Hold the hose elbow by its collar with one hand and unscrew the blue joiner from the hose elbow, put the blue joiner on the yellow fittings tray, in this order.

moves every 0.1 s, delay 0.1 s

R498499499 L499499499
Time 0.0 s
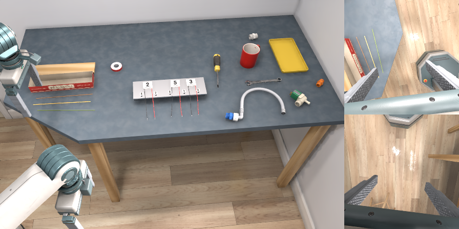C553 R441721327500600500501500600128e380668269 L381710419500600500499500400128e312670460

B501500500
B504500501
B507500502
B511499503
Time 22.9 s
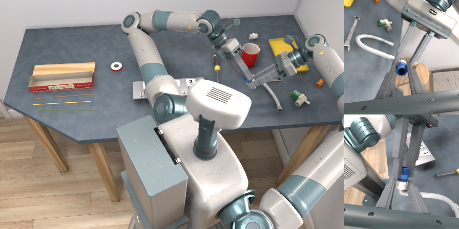C553 R578724453423563491518534592032e638685374 L576719455562569462537432437028e464704514

L499499499460454526500
L500499499460454526500
L500499499460454526500
L500499499460454526500
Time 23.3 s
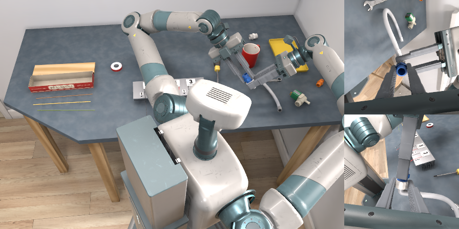C553 R577724453423564491518534592032e638685374 L576719455562569462576435506028e464704514

L499499499460454525500
L499499499460454525500
L499499499460454526500e498499499
L499499499460454526500
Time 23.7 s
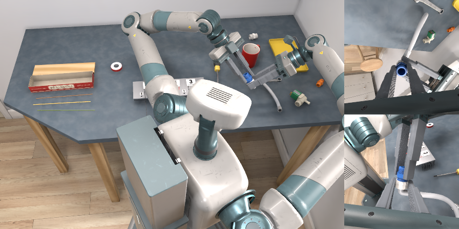C553 R577724453423564491518534592032e638685374 L576719455562569462567478570028e464704514

L500499499460454526500
L500499499460454526500
L499499499460454526500
L499499499460454526500
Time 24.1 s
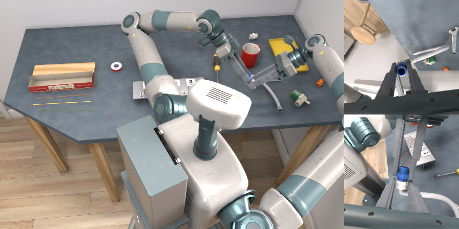C553 R577724453423564491518534592032e638685374 L576719455562568462518535592028e463704514

L499499499460454526500
L499499499460454526500e498498499
L499499499460455526500
L498498499460455526500
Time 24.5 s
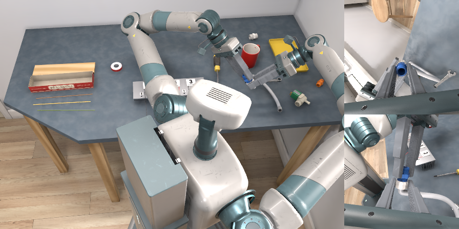C553 R577724453423563491518534592032e638685374 L576719455562568462457571557028e463704514

L498498499460455527500
L498498499460454527500
L498497499462457525500
L498497499474470517500
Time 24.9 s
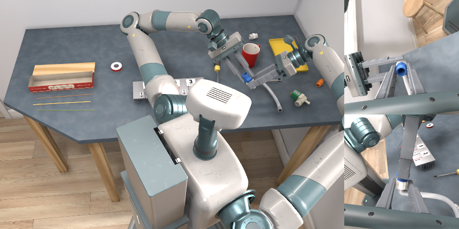C553 R577724453423563491518534592032e638685374 L576719455562568462423563487028e463704514

L498498499487485509500
L498498499496495503500
hold
hold
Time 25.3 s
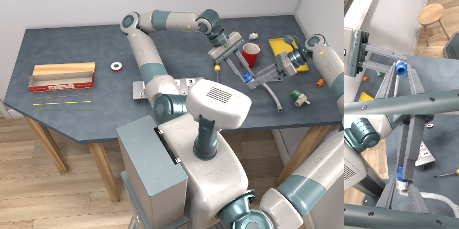C553 R577724453423563491518534592032e638685374 L576718455562569462423544453028e463704514

L499498499500500500514
hold
hold
L499498499
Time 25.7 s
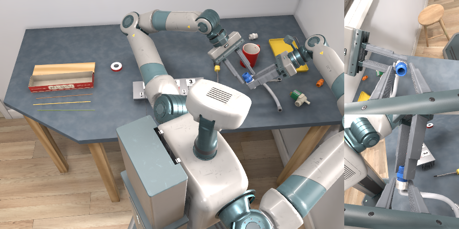C553 R577724453423563492518534592032e638685374 L576718455562569462423543452042e463704514

L499499499503503498500
L499499499514516491500
L500499498527530483500
L500499498537541477500
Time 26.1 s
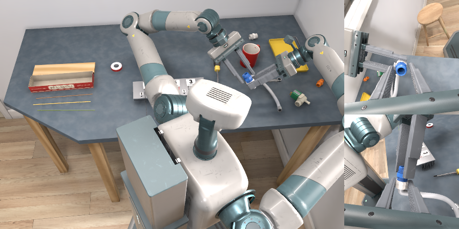C553 R578724453423563492518534592032e638685374 L576718455562569462422548459042e463704514

L500499498540545474500
L500500499541546474500
L500499499540545474500
L500499499540545474500
